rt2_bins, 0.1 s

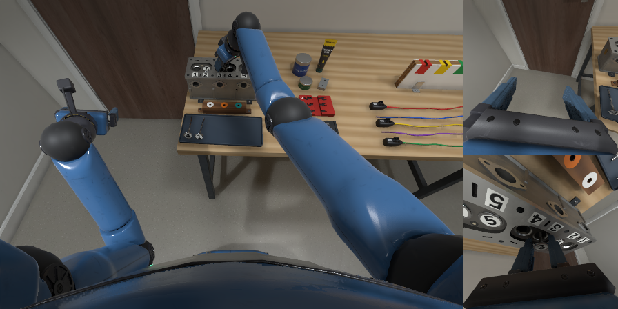R 809 17 132, 41 34 -85, -67 74 -2, 30. L 514 366 211, 80 29 -53, 15 -94 -29, 94. Camera 97 -2 671, 51 -1 -86, -3 -100 0

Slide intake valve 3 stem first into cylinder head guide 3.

0 128 128 128 128 128 128 132 128 128 128 128 128 128 0
